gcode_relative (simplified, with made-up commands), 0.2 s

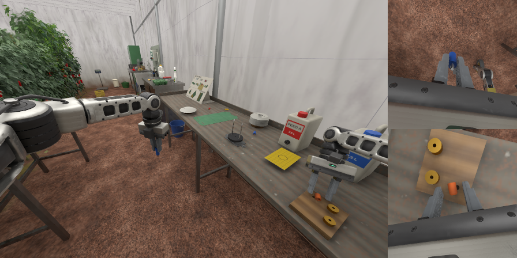R 448 -417 41, -43 25 -87, 50 87 0, 38. L 575 195 113, 0 1 -100, -26 -97 0, 15. Base. Camera 131 6 458, 88 5 -48, 6 -100 0

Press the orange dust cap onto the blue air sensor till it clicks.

T1 G91 G1 X-0.4 Y-0.2 Z-4.2 A0.2 B0.1 C0.2 S37.7
T2 G91 G1 X0.0 Y0.0 Z0.0 A0.0 B0.0 C0.0 S0.1
